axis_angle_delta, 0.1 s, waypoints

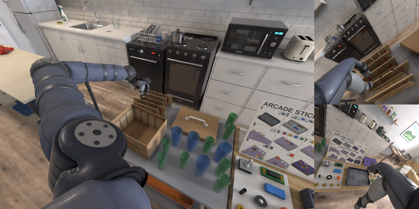R 451 -216 1270, 0 0 -100, 100 0 0, 96, tips 15 -12 123, 21 106 124, 4 106 125, -13 107 122, -28 104 102. L 426 662 958, 0 -1 -100, -89 -46 0, 20, tips 15 -29 125, 24 -64 125, 6 -64 125, -10 -40 66, -21 -39 60. Base. Head 54 42. Camera 99 69 1475, 43 60 -67, 81 -58 0

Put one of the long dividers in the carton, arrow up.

right position: 0.1 -0.1 0.0
left position: 0.0 0.0 -1.2; rotation: 0.05 0.05 1.00 0.3; gripper: 2.0; thumb: 0.0 0.0 0.0; index: 0.0 0.0 0.0; middle: 0.1 0.0 0.0; ring: 0.0 0.0 0.0; little: 0.0 0.0 0.0
base: 0.0 0.0 0.0
head: -1.0 0.0
